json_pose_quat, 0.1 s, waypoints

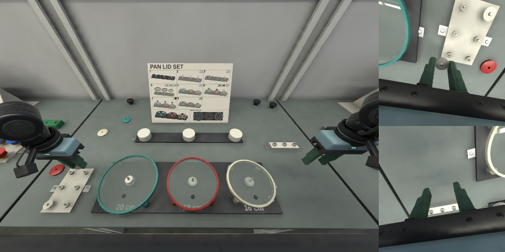R 382 -406 126, -1 0 -100, 1 100 0, 44. L 386 383 92, 0 0 -100, 1 100 0, 25. Base. Head 0 46. Camera 180 0 495, 70 0 -72, 0 -100 0
{"right": {"position": [0.382, -0.406, 0.126], "rotation": [0.003, -0.005, -1.000, 0.000], "gripper": 0.044}, "left": {"position": [0.386, 0.383, 0.092], "rotation": [0.000, 0.004, 1.000, 0.002], "gripper": 0.025}, "base": [0.000, 0.000, 0.000], "head": [-0.001, 0.802]}

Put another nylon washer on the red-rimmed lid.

{"right": {"position": [0.381, -0.405, 0.126], "rotation": [0.002, -0.004, -1.000, -0.001]}, "left": {"position": [0.377, 0.283, 0.107], "rotation": [0.000, 0.003, 1.000, -0.007], "gripper": 0.000}, "head": [0.004, 0.796]}
